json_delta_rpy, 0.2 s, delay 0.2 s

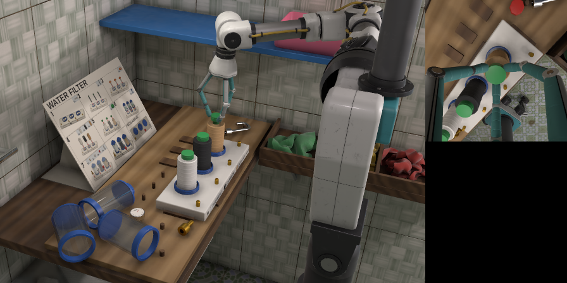R 452 -539 961, 9 -1 -100, -99 -13 -8, 30, tips 0 -21 199, 18 10 199, -19 12 199. Base. Camera -25 841 1702, 29 -82 -50, -93 -36 5

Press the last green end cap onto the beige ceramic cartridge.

{"arm": {"position": {"x": 0.1, "y": 0.2, "z": -4.4}, "grip": 0.08}}
